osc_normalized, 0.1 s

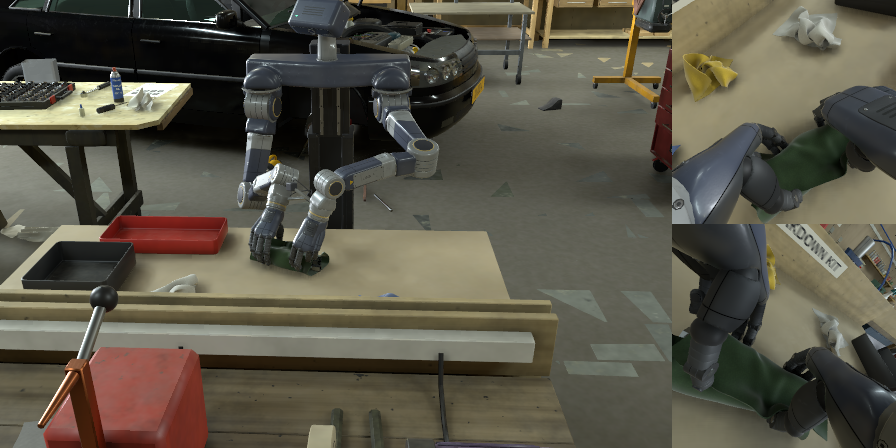R 483 -138 838, 0 0 -100, 92 -40 0, 49, tips 15 14 124, 21 79 125, 4 77 125, -13 72 122, -28 74 109. L 513 -46 857, -45 -12 -89, -85 38 37, 58, tips 15 -10 125, 24 -83 126, 4 -83 125, -10 -40 66, -21 -39 60. Base. Camera 2179 155 1744, -90 -6 -43, -6 100 -1

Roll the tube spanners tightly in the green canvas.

[0.000, 0.000, 0.000, 0.000, 0.000, 0.000, 0.03, 0.000, 0.000, 0.000, 0.000, 0.000, 0.000, 0.000, 0.000, 0.000, 0.000, 0.000, 0.000, 0.000, 0.000, 0.000, -0.001, 0.004, -0.008, -0.018, -0.042, -0.003, -0.20, 0.000, 0.000, 0.000, 0.000, 0.000, 0.000, 0.000, 0.000, 0.000, 0.000, 0.000, 0.000, 0.000, 0.000, 0.000, 0.000, 0.000, 0.000]
